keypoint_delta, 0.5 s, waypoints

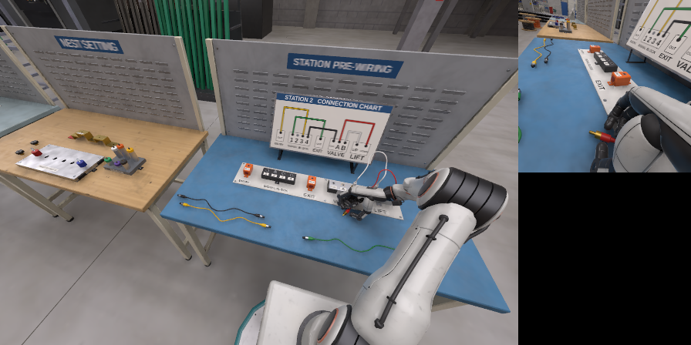R 424 779 477, -35 90 -25, -61 -2 79, 15, tips 25 41 154, 25 92 156, 9 62 105, -14 57 94, -29 55 84. Base. Camera 780, 0 72 69, 100 0 0

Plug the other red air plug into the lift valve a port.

R503504506489494497498495484t500505500i501494500m500501500r500500500l500500501
